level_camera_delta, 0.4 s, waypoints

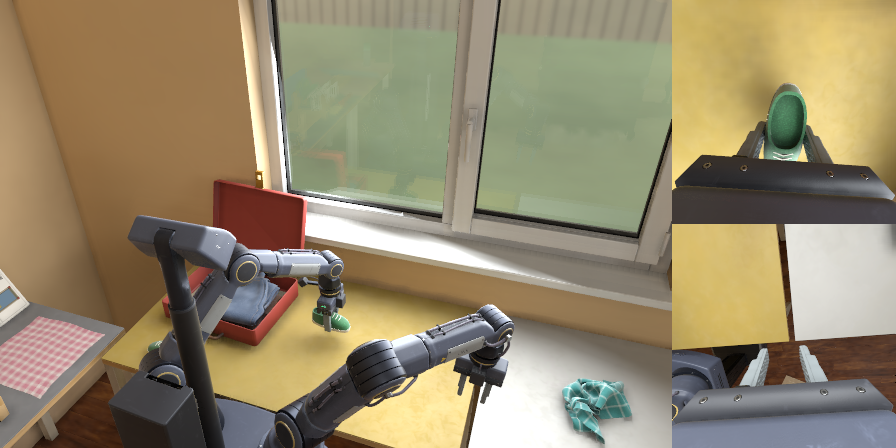R 294 1042 910, -9 100 4, 92 10 -39, 44. L -49 1183 1333, 0 100 0, 35 0 94, 51. Base. Camera 1245, -2 52 85, 100 3 0

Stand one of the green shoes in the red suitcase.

R500500500 L439448536500502500490 B500500500
